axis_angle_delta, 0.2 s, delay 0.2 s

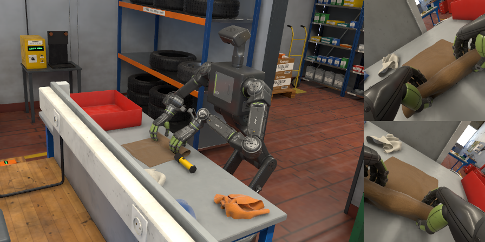R 434 -75 871, 6 18 -98, 100 0 6, 44, tips 14 19 124, 21 75 126, 4 79 126, -13 78 122, -28 72 110. L 417 72 872, 6 -18 -98, -100 0 -6, 42, tips 16 -21 124, 21 -77 126, 4 -78 125, -12 -76 122, -28 -73 110. Base. Camera 1347 1493 1670, -52 -78 -36, -85 53 8

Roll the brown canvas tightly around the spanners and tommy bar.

right position: -0.7 -0.1 -0.3; rotation: -0.48 -0.13 -0.86 0.5; gripper: 2.9; thumb: 0.2 2.0 -0.4; index: 0.0 -1.2 -0.2; middle: 0.0 -0.9 -0.1; ring: 0.1 -0.2 -0.1; little: 0.0 0.1 0.0
left position: -0.8 0.0 -0.3; rotation: 0.31 0.91 -0.27 0.4; gripper: 2.7; thumb: 0.0 -0.6 -0.1; index: 0.0 0.6 -0.1; middle: 0.0 0.3 0.0; ring: 0.0 0.2 -0.1; little: 0.0 0.0 0.0
base: 0.6 0.0 0.0
